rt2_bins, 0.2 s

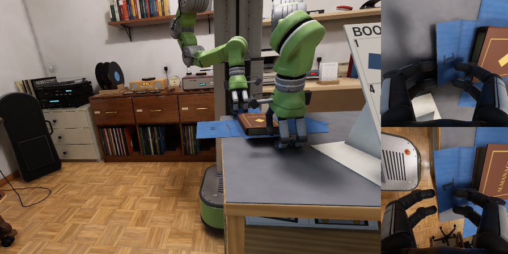R 340 6 5, 23 4 -97, 96 15 24, 30, tips 18 -23 130, 18 23 131, -18 23 131, -18 -23 131. L 595 114 6, -25 1 -97, -96 -17 24, 31, tips 18 24 130, 18 -23 131, -18 -23 130, -18 23 130. Base. Camera 1113 0 229, -92 -23 -33, -22 97 -7

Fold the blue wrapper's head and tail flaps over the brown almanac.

0 139 130 129 129 120 128 193 128 128 128 128 128 128 128 128 128 128 128 128 118 126 129 128 134 129 193 128 128 128 128 128 128 128 128 128 128 128 128 128 128 128
